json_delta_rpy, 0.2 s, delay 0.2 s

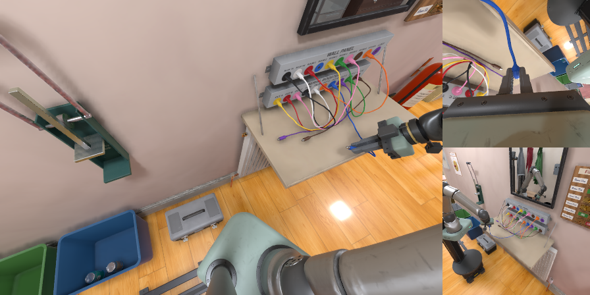R 493 -7 996, -14 48 -87, -94 -34 -3, 11. Camera -12 190 1475, 42 31 -85, 59 -81 0

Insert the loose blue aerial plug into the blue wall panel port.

{"arm": {"position": {"x": 30.0, "y": 15.0, "z": 13.5}, "rotation": {"roll": -0.1, "pitch": -0.6, "yaw": -7.9}, "grip": 0.00}}
